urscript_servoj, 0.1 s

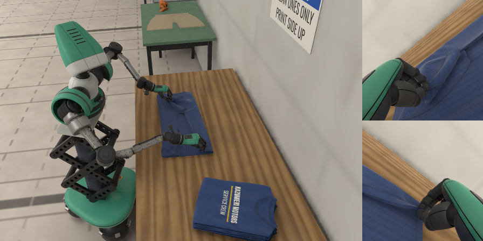R joints 53 32 -52 82 12 -34 44, 707 -125 835, 49 12 -87, 84 19 50, 0, tips 14 45 122, 16 59 126, 3 55 125, -13 50 122, -28 52 109. L joints 33 91 -54 135 3 -55 95, 466 327 848, 35 8 -93, -91 -20 -36, 0, tips 20 -52 120, 22 -61 127, 5 -46 121, -12 -50 122, -28 -51 109. Torso joints 215. Base. Camera 767 -1465 2019, -10 80 -60, 99 10 -3
servoj([0.9192, 0.5620, -0.8991, 1.4367, 0.2009, -0.5862, 0.7741]) # right
rq_move(255) # right
set_thumb([0.014, 0.045, 0.122]) # right
set_index([0.016, 0.059, 0.126]) # right
set_middle([0.003, 0.055, 0.125]) # right
set_ring([-0.013, 0.050, 0.122]) # right
set_little([-0.028, 0.052, 0.109]) # right
servoj([0.5786, 1.5861, -0.9420, 2.3624, 0.0505, -0.9678, 1.6531]) # left
rq_move(255) # left
set_thumb([0.020, -0.052, 0.120]) # left
set_index([0.022, -0.061, 0.127]) # left
set_middle([0.005, -0.046, 0.121]) # left
set_ring([-0.012, -0.050, 0.122]) # left
set_little([-0.028, -0.051, 0.109]) # left
set_torso([0.215])
set_base([0.000, 0.000, 0.0000])

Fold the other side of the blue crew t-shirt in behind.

servoj([0.8943, 0.5687, -0.8866, 1.4569, 0.1681, -0.5801, 0.7895]) # right
set_thumb([0.019, 0.073, 0.106]) # right
set_index([0.020, 0.036, 0.116]) # right
set_middle([0.005, 0.046, 0.121]) # right
servoj([0.5819, 1.6049, -0.9362, 2.3768, 0.1201, -0.9605, 1.6272]) # left
set_thumb([0.020, -0.074, 0.106]) # left
set_index([0.019, -0.035, 0.115]) # left
set_middle([0.005, -0.044, 0.120]) # left
